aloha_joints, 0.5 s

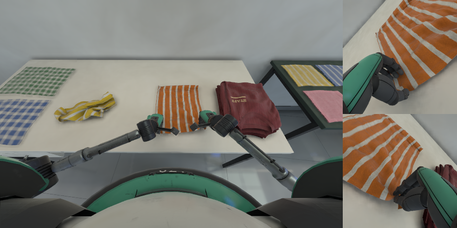R joints -5 39 -28 125 6 -66 40, 375 -160 825, 0 0 -100, 100 10 0, 0, tips 14 39 124, 21 50 126, 2 48 125, -13 47 122, -27 49 109. L joints 21 38 -63 118 -1 -73 64, 369 63 805, 1 0 -100, -99 10 -1, 34, tips 15 -22 124, 21 -71 125, 4 -71 125, -13 -71 122, -27 -74 109. Torso joints 327. Base. Head 0 54. Camera 93 0 1370, 54 0 -84, 0 -100 0
[0.365, 0.663, -1.103, 2.059, -0.012, -1.270, 1.124, 0.35, 0.015, -0.022, 0.124, 0.021, -0.071, 0.125, 0.004, -0.071, 0.125, -0.013, -0.071, 0.122, -0.027, -0.074, 0.109, -0.089, 0.680, -0.496, 2.184, 0.102, -1.155, 0.697, 0.00, 0.014, 0.039, 0.124, 0.021, 0.050, 0.126, 0.002, 0.048, 0.125, -0.013, 0.047, 0.122, -0.027, 0.049, 0.109, 0.327, 0.000, 0.000, 0.000, -0.001, 0.949]

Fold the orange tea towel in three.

[0.353, 0.655, -1.110, 2.026, -0.031, -1.240, 1.133, 0.35, 0.015, -0.022, 0.124, 0.021, -0.072, 0.126, 0.004, -0.071, 0.125, -0.013, -0.072, 0.121, -0.027, -0.074, 0.109, -0.089, 0.679, -0.496, 2.182, 0.103, -1.155, 0.696, 0.00, 0.019, 0.075, 0.105, 0.019, 0.028, 0.115, 0.005, 0.039, 0.120, -0.013, 0.047, 0.122, -0.027, 0.049, 0.109, 0.327, 0.000, 0.000, 0.000, -0.001, 0.949]
